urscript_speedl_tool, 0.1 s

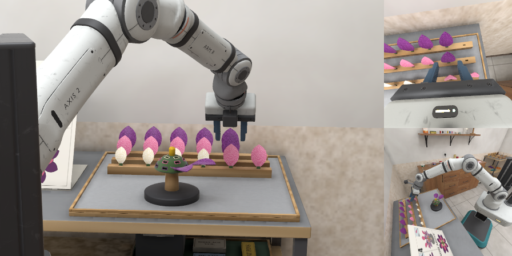R 95 364 1457, 5 81 58, 100 -1 -8, 47. Camera 464, 0 23 97, 100 -1 0

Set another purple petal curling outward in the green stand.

speedl(in_tool([0.000, 0.000, 0.000, 0.03, 0.02, 0.01]), a=5)
rq_move(146)
